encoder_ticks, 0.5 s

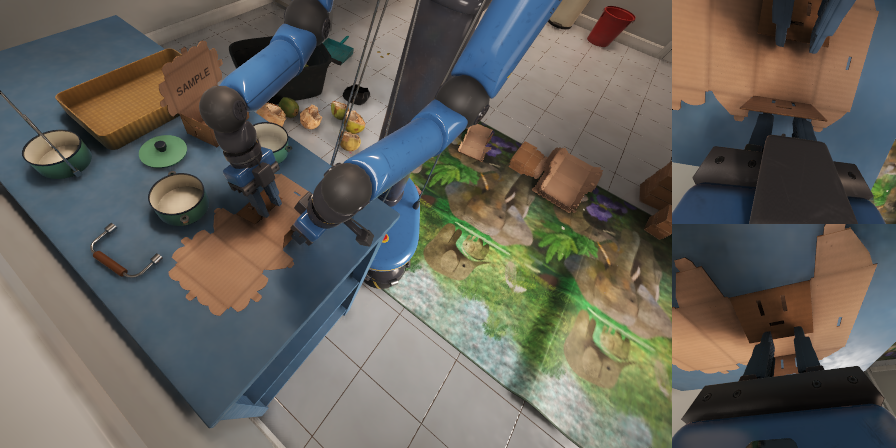R joints -17 19 76 19 -90 -76, 531 -13 32, -3 34 -94, -100 -6 0, 30. L joints -5 13 84 20 -92 -80, 525 90 32, 2 -34 -94, -100 -6 0, 30. Torso joints 704. Base. Camera 768 309 593, -46 -27 -85, -64 76 10
1856,2260,2911,2264,1027,1181,30,1990,2191,3001,2281,996,1140,30,704,0,0,2048

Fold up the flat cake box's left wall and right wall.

1842,2269,2868,2263,1063,1185,30,1976,2197,2965,2281,1029,1144,30,704,0,0,2048
